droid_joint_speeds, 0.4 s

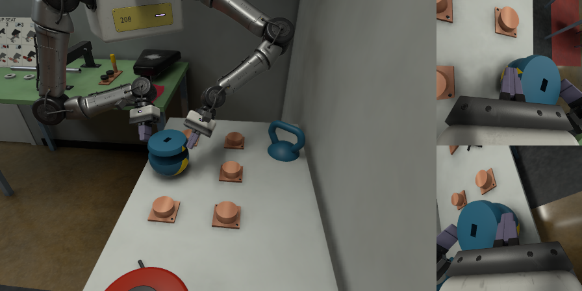R joints -4 24 -60 127 -40 -102 -70, 284 -134 124, 64 -36 -68, -71 -61 -34, 0. L joints 65 28 -113 107 21 -26 -105, 410 -28 125, 24 -68 -69, -72 -60 34, 0. Torso joints 431. Base. Camera 1061 -359 653, -67 45 -59, 56 83 0

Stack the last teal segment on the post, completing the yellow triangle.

[-0.03, 0.01, -0.01, -0.16, -0.03, 0.13, 0.12, 1.00, -0.17, -0.02, 0.05, -0.14, -0.16, 0.08, 0.00, 1.00, 0.000, 0.000, 0.000, 0.000]
